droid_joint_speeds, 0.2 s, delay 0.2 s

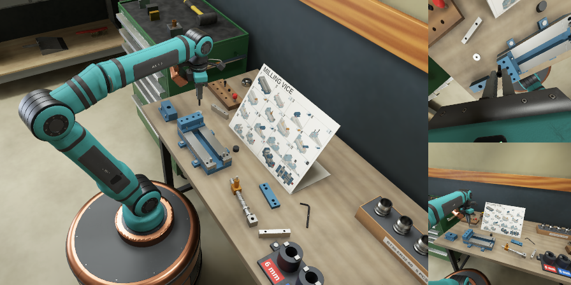R joints -12 -26 118 0 88 -150, 383 67 995, 0 0 -100, -31 -95 0, 11. Camera -142 -941 1842, 36 62 -70, 87 -50 1

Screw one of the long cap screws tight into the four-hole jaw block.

[0.00, 0.00, 0.00, 0.00, 0.00, 0.00, 1.00]
